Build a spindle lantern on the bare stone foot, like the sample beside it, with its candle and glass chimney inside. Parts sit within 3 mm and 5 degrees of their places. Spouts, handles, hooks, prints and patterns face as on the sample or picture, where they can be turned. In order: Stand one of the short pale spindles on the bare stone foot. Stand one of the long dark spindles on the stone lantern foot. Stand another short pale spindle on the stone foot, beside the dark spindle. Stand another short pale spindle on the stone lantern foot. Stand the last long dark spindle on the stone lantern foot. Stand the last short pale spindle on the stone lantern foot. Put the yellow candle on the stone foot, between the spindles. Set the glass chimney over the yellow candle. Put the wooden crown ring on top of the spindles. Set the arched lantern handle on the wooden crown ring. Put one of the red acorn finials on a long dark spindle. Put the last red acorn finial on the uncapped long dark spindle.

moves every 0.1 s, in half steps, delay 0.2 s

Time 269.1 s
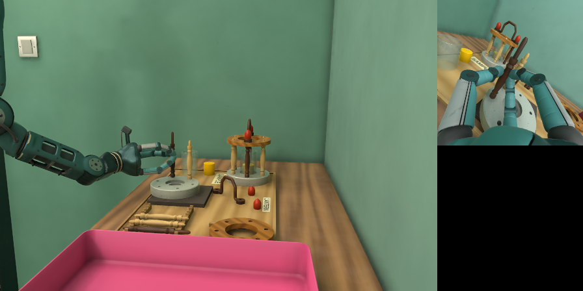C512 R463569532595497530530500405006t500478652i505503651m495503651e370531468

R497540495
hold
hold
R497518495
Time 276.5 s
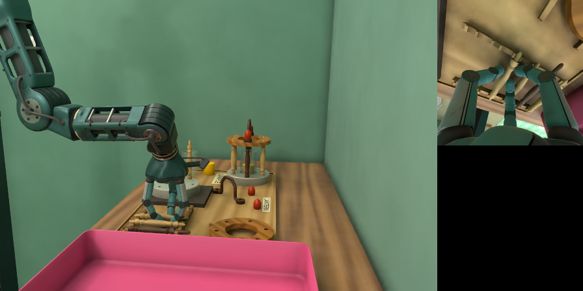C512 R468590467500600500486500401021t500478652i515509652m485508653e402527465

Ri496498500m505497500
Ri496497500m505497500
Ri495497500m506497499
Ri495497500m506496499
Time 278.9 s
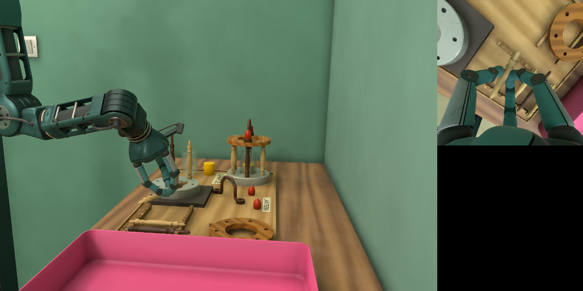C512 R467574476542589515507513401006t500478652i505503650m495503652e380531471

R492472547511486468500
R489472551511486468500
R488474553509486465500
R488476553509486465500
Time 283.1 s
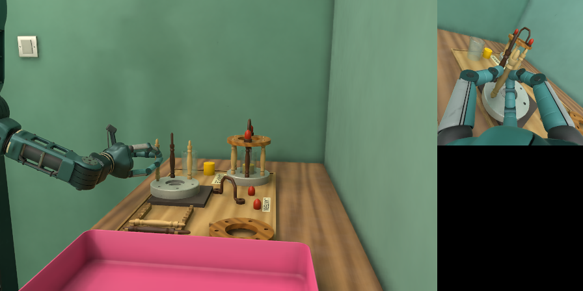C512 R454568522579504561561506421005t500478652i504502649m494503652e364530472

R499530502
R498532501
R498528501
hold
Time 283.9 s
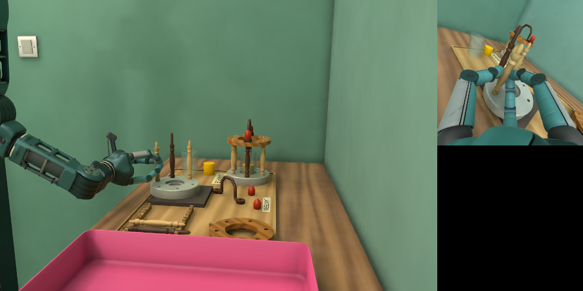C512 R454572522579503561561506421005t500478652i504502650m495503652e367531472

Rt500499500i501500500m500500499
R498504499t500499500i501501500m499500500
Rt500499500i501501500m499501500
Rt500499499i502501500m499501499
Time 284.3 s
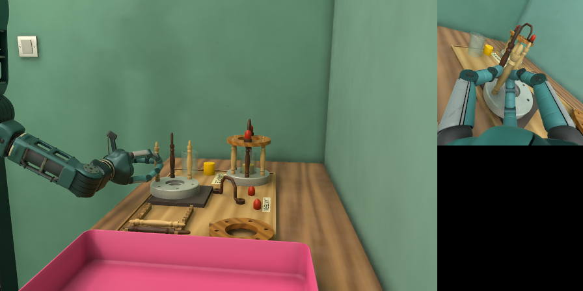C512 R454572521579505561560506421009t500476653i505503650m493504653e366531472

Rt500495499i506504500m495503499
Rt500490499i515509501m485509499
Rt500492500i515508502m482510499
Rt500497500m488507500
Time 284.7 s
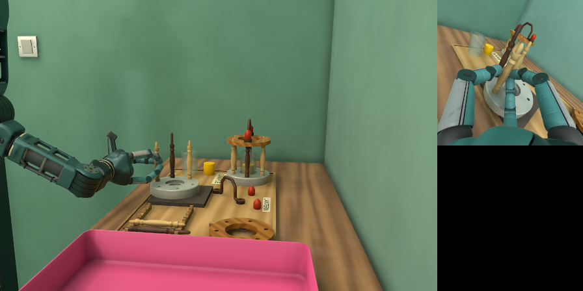C512 R454572521579505561560506421016t500472652i509505650m490506652e366531472

Rt500502501m495503501
Rt500504501i503501501m500500501
Rt500505501
Rt500505500
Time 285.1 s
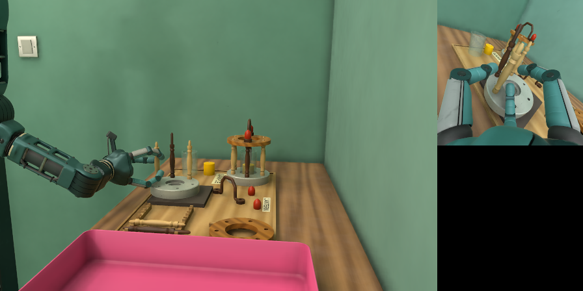C512 R454572521579505561561506421040t500468652i522513652m476514652e366531472

hold
R499500498t500503500i498499500m502499500
R490500491t500503499i497498499m503498499
R481500478499502502500t500510496i488493495m512493495
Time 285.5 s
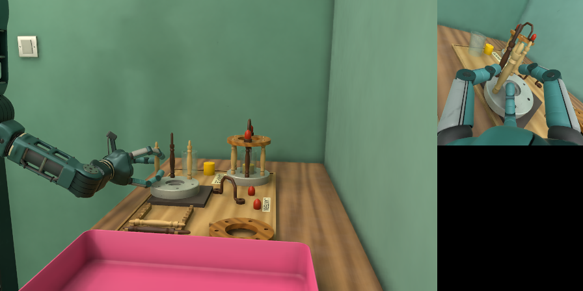C512 R454572521579505561561506421037t500473653i523513652m477513652e366531472

R480502458497506512500t500503499i498499499m502499499
R485504438495508519500t500507498i491495497m508495497
R493506426491510527500t500496502i505503503m495503503
R498508421490512530500t500497502
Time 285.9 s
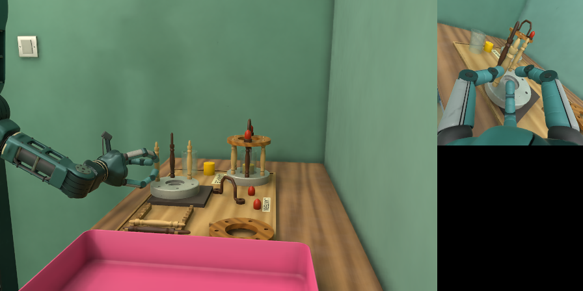C512 R450573514580511559558508419022t500479651i516509650m484510650e360530475

R504506422489514532500
R507506425489514532500
R510506430489514532500
R513504435491514533500
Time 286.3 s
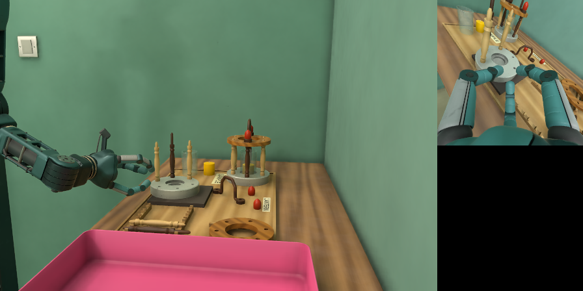C512 R450575497580533550548515413030t500476653i520511652m480512652e360529481

R516502438491514533500
R519502443489512532500
R522504448489512532500
R523504452489514532500
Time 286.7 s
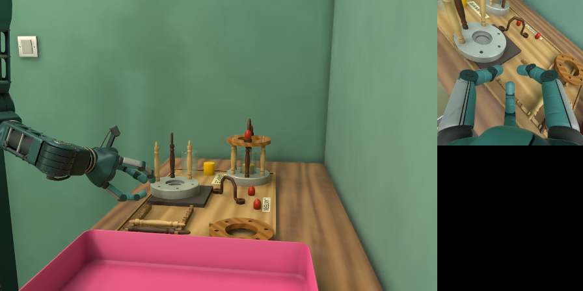C512 R452576483573556539535519408031t500476653i520512653m479512652e365530480

R522504456489514532500
R523504459489512532500
R525504461489512532500
R526504465489514532500
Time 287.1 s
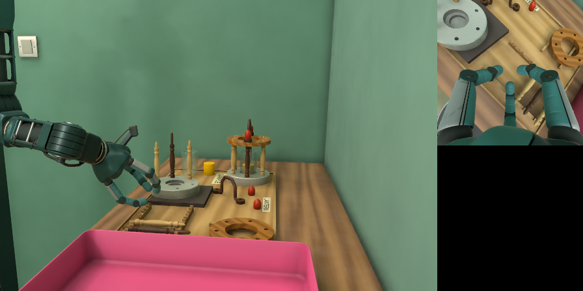C512 R457578472560575528521519404031t500476653i520512653m479512652e372531474

R525504469489514532500
R524506471489512532500
R523506475492512531500
R522508479492514531500
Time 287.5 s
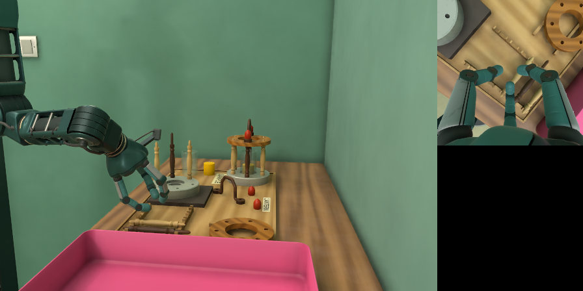C512 R462579464542589516507515401031t500476653i520512653m479512652e383531468

R519508482489512532500
R518510486489512532500
R515510489490512530500
R510510494491512527500
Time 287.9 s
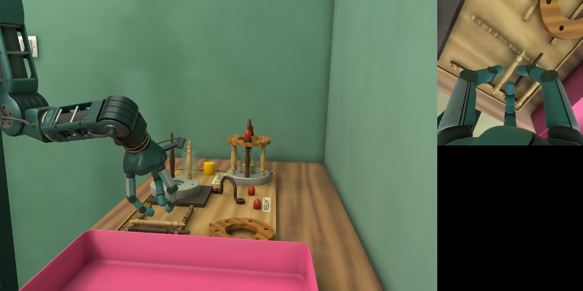C512 R466581459519598507495508400031t500476653i520512653m479512652e395529464

R505510497493508519500
R502508499496504514500
R502502499498502506500
hold
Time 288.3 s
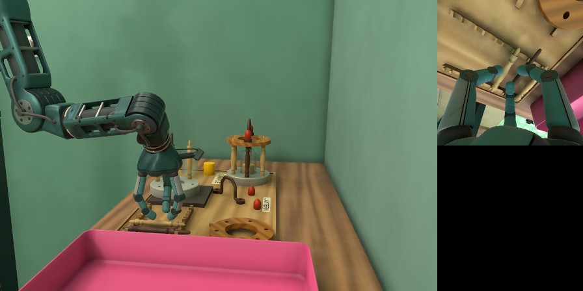C512 R467584457502600500487500401031t500476653i520512653m479512652e402527462

hold
hold
hold
R500514500
R500526500
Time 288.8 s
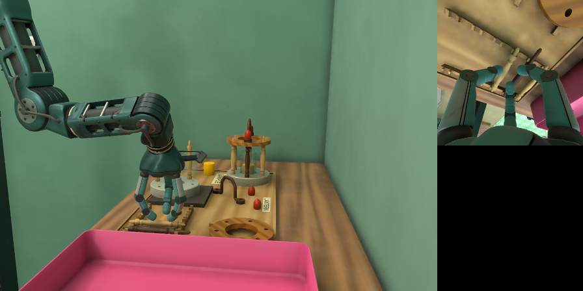C512 R467584457500600500486500401031t500476653i520512653m479512652e402527462

R500528500
R500524500
R500516500
hold
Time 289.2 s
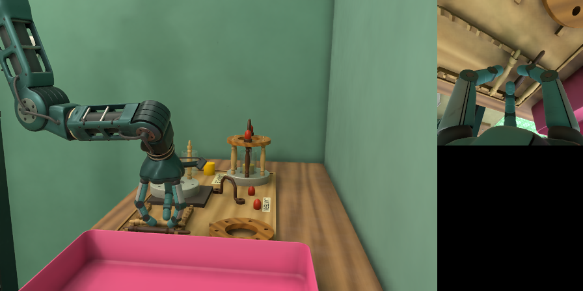C512 R467589457500600500486500401031t500476653i520512653m479512652e403526462

hold
Rt500503500i497499500m502499500
Rt500505500i496497500m504498500
R500500500t500506500
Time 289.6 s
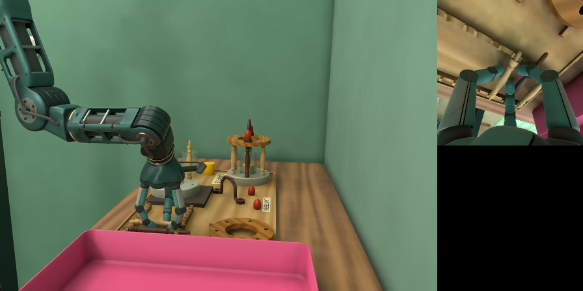C512 R467590457500600500486500401030t500477653i520512653m480512652e403526462

Rt500500499i495497500m504498500
Ri495497500m504498500
Rt500499499i495497500m504498500
Ri495497500m504498500
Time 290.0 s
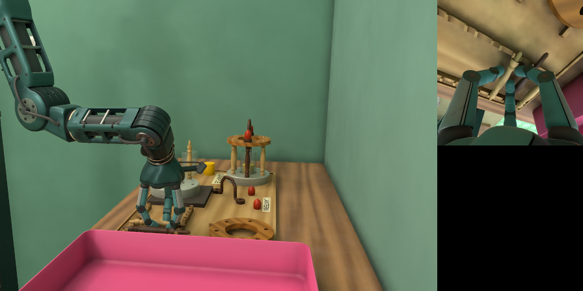C512 R467590458500600500486500401022t500478653i515508653m484509652e403526462

Ri495497500m504498500
Ri495497500m504498500
Ri499499499m504497500
Rm505497500
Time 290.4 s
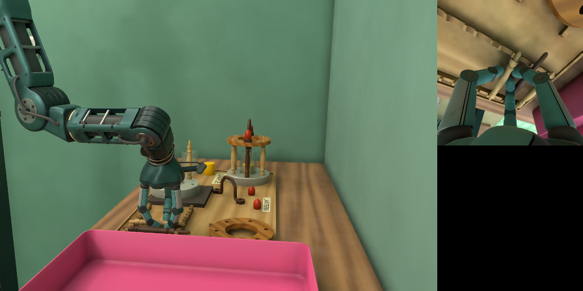C512 R467590457500600500486500401016t500477653i510506653m488507653e403526462

Rm505497500
Rm505497500
Rt500506498i494496497m507496496
Rt500516493i481489488m519489486
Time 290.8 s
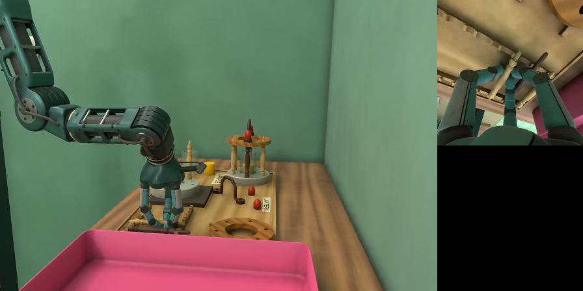C512 R467590457500600500486500401013t500476653i510506652m491505654e403526462

Rt500526487i471483477m529483474
Rt500528484i471484475m531482471
Rt500528484i473484476m530482472
Ri472484475m530483473
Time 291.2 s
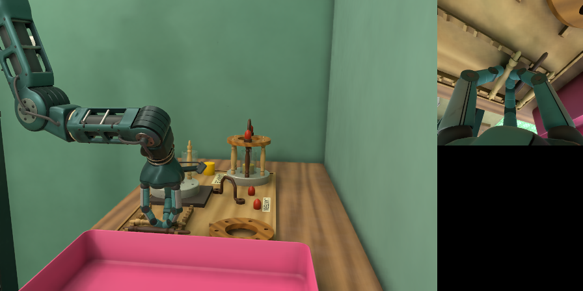C512 R467590457500600500486500401006t500478652i505503650m494503652e403526462

hold
Rm529483474
R500498500
R500488500501500498500
R499478502502498494500
R498476506504494486500
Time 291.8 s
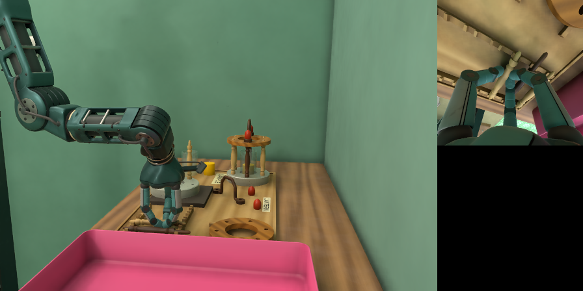C512 R467589457501600500486500401006t500479652i505503650m494503652e402527462

R499478510506492479500
R501476519509490473500
R503472528510486470500
R505470536509486467500
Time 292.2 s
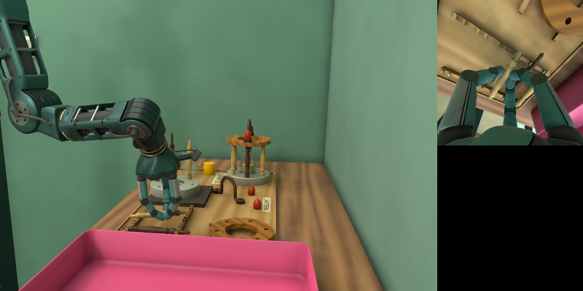C512 R468584460516599505492506400006t500479652i505503650m494503652e396529464

R506470541509488465500
R506472547509486465500
R508472550509486467500i472483474m529483475
R509472552511486468500
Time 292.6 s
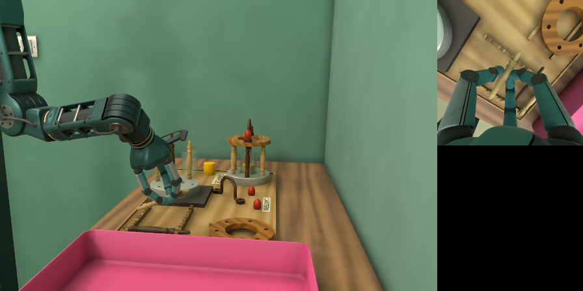C512 R470577469539591514505512401006t500479652i505503650m494503652e386531468

R511474554511486468500
R510474556509488467500
R508476556509488467500
R508478556511486466500
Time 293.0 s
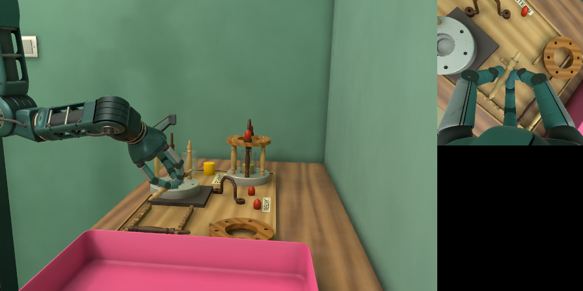C512 R473569483561575525520516403006t500479652i505503650m494503652e379531471

R510480556511486466500m528483476
R511482554509486467500
R511484553509486467500
R510486550511486468500
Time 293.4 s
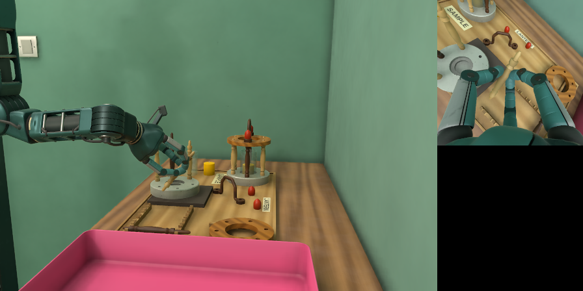C512 R475565494573558535533516407006t500479652i505503650m494503652e375531472

R508488548511486466500
R509492546509486465500
R510494542509486467500
R509498536509486467500i471483473m528484477
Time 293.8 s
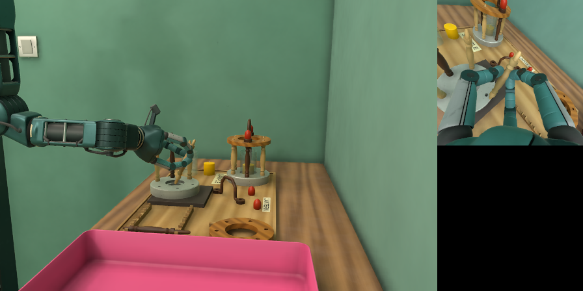C512 R478562505581535547546512412006t500479652i505503650m494503652e375531472

R506502531509486465500
R504508524509488467500
R504510516508488471500
R504510507506490479500
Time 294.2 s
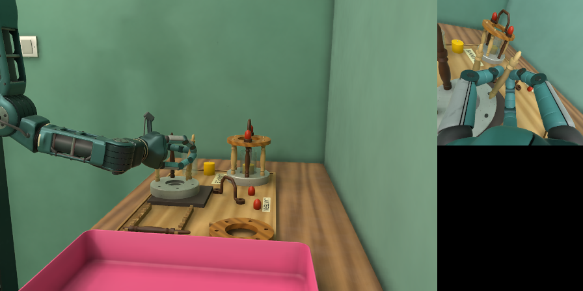C512 R479562512582511556556505417006t500479652i505503650m494503652e381531471

R501506502504494486500
R499502502
hold
hold
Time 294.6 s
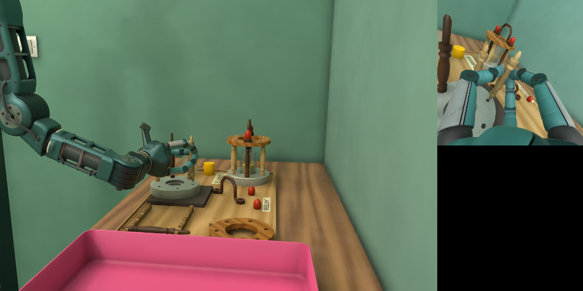C512 R480563514580500560560500420006t500479652i505503650m494503652e387531471

hold
R500502500i471483472m527484477
hold
hold
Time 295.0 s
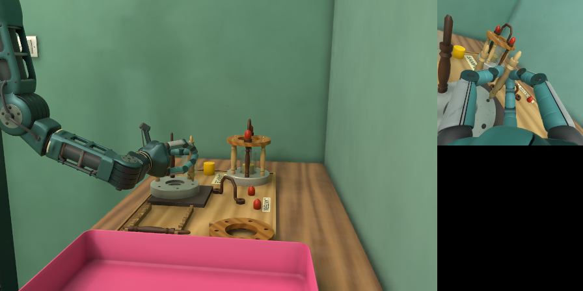C512 R480563514580500560560500420006t500479652i505503650m494503652e387531471

hold
R500506500499500502500i471483472m527484478
R502514501499500504500
R502518501
R502520501
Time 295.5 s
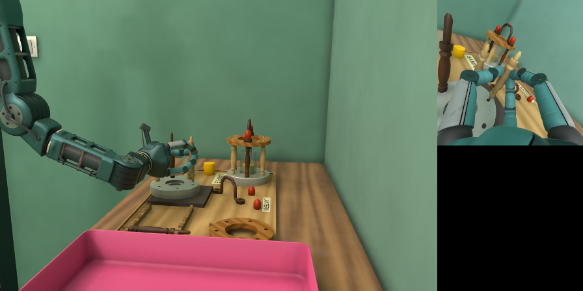C512 R480564514580501560560501420006t500479652i505503650m494503652e388530471

R500520500
R498524501i471482472m530483473
R498532501i472484476m530483472
R499536502
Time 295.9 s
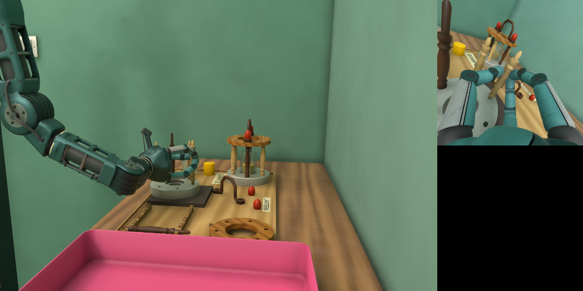C512 R480567514580500560560501420006t500478652i505503650m494503652e391530470

R499540502
R498544501
hold
R496530501
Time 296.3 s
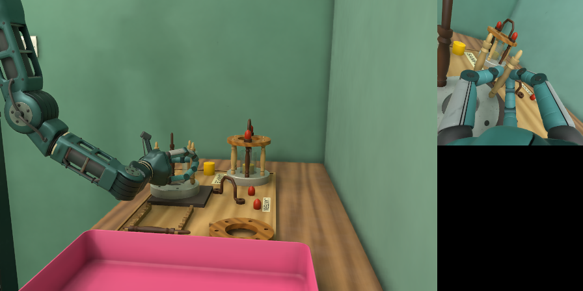C512 R481569514580499560561501420006t500478652i506503650m495503651e395529470

Rm529483473
hold
R498528501
R498514501
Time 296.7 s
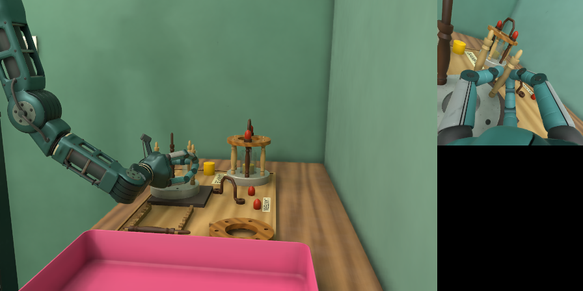C512 R481570514580498561561501420006t500478652i505503650m495503651e396529470

R496502501t500521489i478487483m523487481
R498500501t500507497i492495495m509495495
R498502499t500499500i501500500m500500499
Rt500499500i501501500m499500500
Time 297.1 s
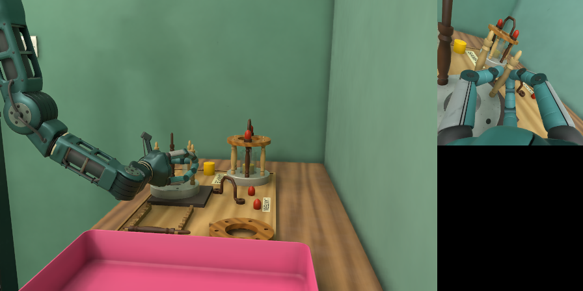C512 R480569514580502560560501420007t500478652i505503650m494503652e392530470

Rt500499500i502501500
Rt500499500i502501500m499501500
Rt500495499i506504500m494503499
Rt500490499i514508501m483510499
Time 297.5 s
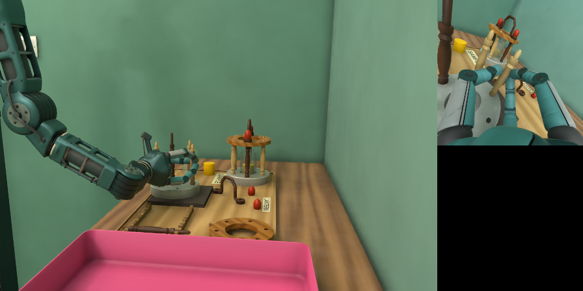C512 R480570514580502560560501420012t500475653i508505651m493504652e392530470

Rt500492500i513508502m480511500
Rt500497500i510506502m487507501
Rt500503500i505503501m496502501
Rt500505500
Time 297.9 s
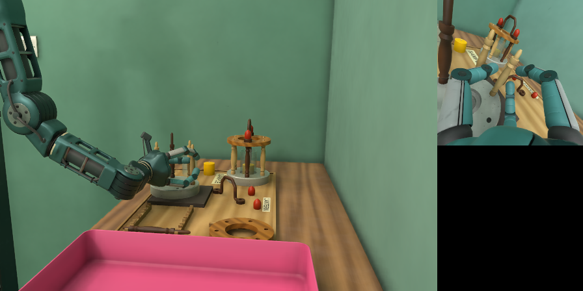C512 R480570514580502560560501420040t500466652i520512652m476514651e392530470

Rt500505500
Rt500504500
hold
R499500498i498499500m501499500
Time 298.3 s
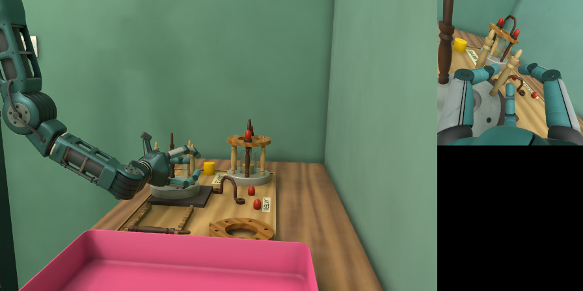C512 R480570514580502560560501420037t500473652i523513652m477513652e392530470

R490500491t500501500i497498499m502499500
R481500485499500504500t500510497i487492494m513493495
R480498482497504510500t500501500i499500500m501500500
R484498483495508517500t500508497i490494496m510494496
R487498478491510525500t500497502i506503503m496503503
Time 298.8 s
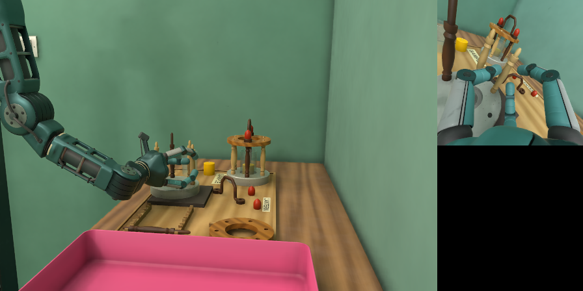C512 R477570511580504560560502420024t500478651i516509650m483510650e386531470

R487500470492512531500
R488502460491514533500
R489502456491514533500
R490502450491514533500
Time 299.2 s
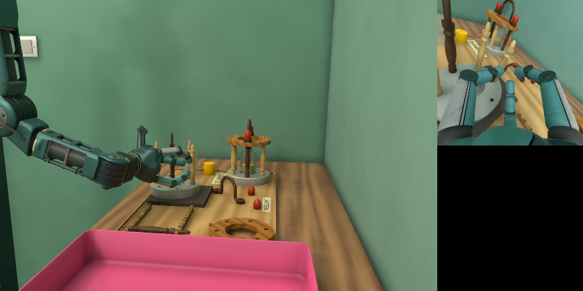C512 R474570506581524553552509415028t500477652i519511652m481511652e376531472

R489504446491514533500
R490506442491514535500
R493506440489514534500
R494506436489514532500
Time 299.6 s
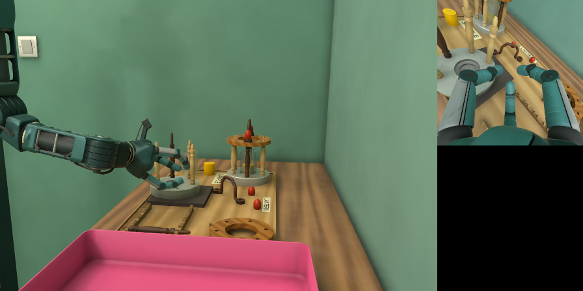C512 R472571494577547542540515410030t500476653i520512652m480512653e373531473

R494508436491514533500
R494510436491514533500
R496510437491514533500
R496510437491514535500
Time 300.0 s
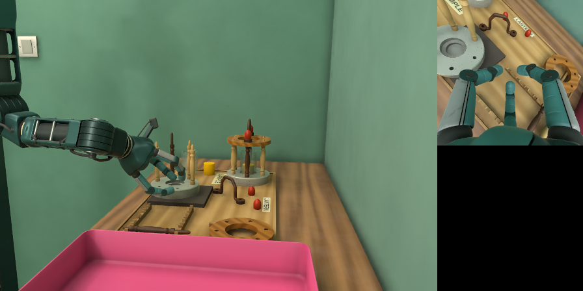C512 R470574480566568531526517405030t500476653i520512652m480512653e377531472

R497510439489514534500
R497510441489514532500
R498512444491514533500
R499514448491514535500
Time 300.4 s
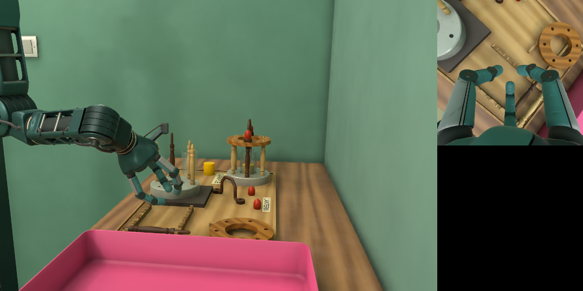C512 R468576465549585519512515402030t500476653i520512652m480512653e384531467

R498514452489514534500
R498514460489512534500
R500516467491512533500
R502516476492514531500
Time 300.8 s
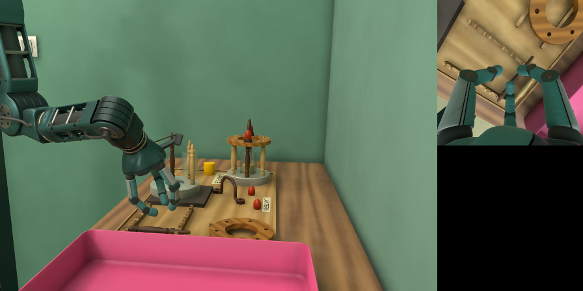C512 R467580454527596509498510400030t500476653i520512652m480512653e394529462

R503514482490512529500
R501510490493508521500
R501506496496506514500
hold
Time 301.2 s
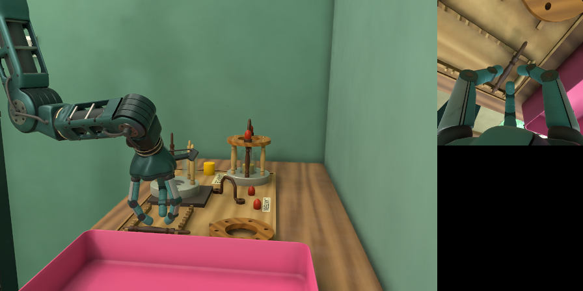C512 R466583449505600501488502401030t500476653i520512652m480512653e402526459

R500500500499500502500
hold
hold
hold
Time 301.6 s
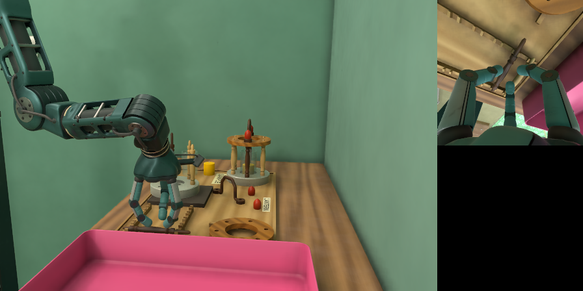C512 R466584448500600500486500401030t500476653i520512652m480512653e404526459

R498514499
R498526499498500499500
R498530499
R500526500
R500516500
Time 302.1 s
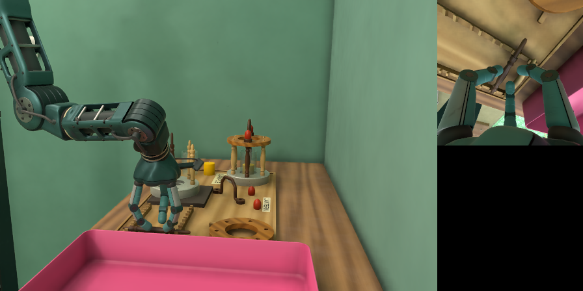C512 R466587448500600500486500401030t500476653i520512652m480512653e404526459

hold
hold
Rt500503500i498499500m502499500
Rt500505500i496498500m504497500
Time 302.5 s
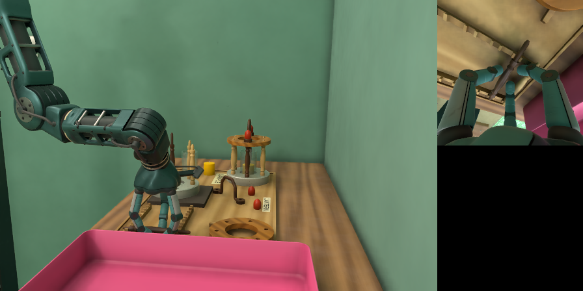C512 R466590448501600499486500401030t500476653i520512652m480512653e404526459

Rt500505500
Rt500500499i496498500m505497500
Rt500499499i496498500m505497500
Ri496498500m505497500
Ri496498500m505497500
